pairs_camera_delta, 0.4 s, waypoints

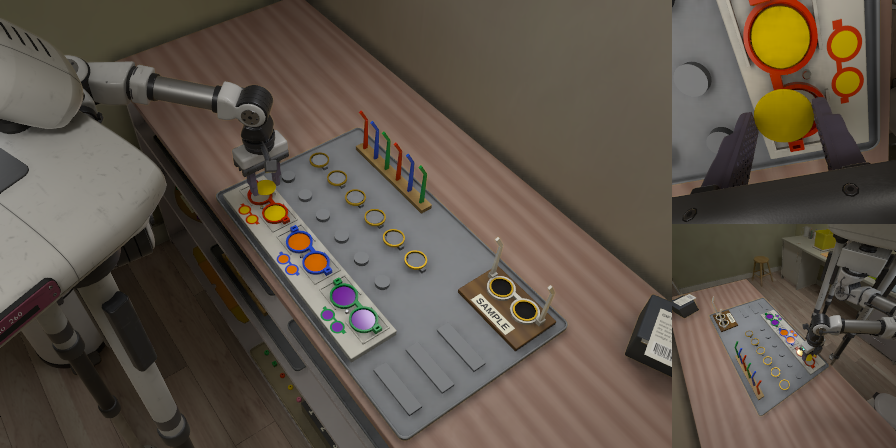R -159 -89 1478, 2 65 76, -83 43 -35, 46. Base. Camera 1134, -1 -65 -76

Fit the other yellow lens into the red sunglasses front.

position x=-16 y=+5 z=+14 rotation rx=+0.0 ry=-0.3 rz=+0.2 grip=-2
